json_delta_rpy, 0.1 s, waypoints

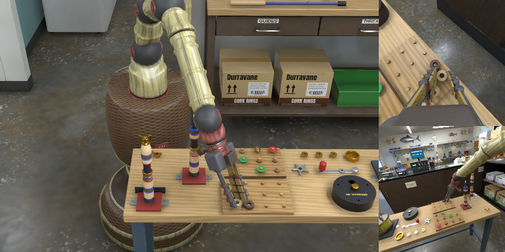R 781 70 43, 39 22 -90, 50 -87 0, 30. Base. Camera 1798 -462 1153, -76 28 -59, 34 94 0

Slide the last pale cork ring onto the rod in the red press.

{"arm": {"position": {"x": 0.0, "y": 0.0, "z": 8.0}, "rotation": {"roll": 0.0, "pitch": -0.3, "yaw": -0.6}, "grip": 0.17}, "base": {"forward": -0.2, "left": 0.7, "turn_left": 0.0}}
